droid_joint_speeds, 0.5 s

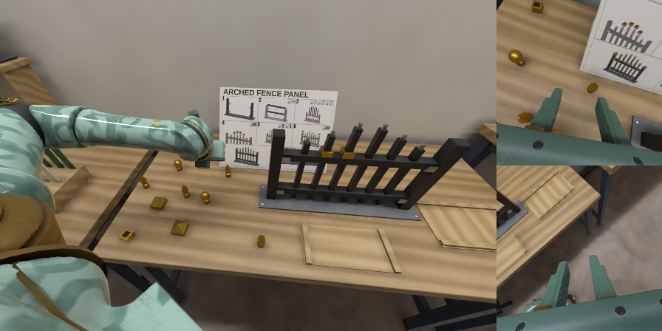R joints 127 96 -74 120 138 -122 -113, 408 -463 394, 50 0 -86, 0 -100 0, 28. L joints 85 79 -88 130 69 -98 -57, 483 408 149, 50 35 -79, 57 -82 -1, 47. Torso joints 234. Base. Head 35 44. Camera 179 48 552, 59 42 -69, 58 -82 0

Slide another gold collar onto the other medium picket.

[0.00, 0.00, 0.00, 0.00, 0.00, 0.00, 0.00, 0.74, -0.15, 0.05, 0.03, -0.73, -0.34, 0.82, -0.66, 0.58, 0.000, 0.000, 0.000, 0.000, 0.00, 0.00]
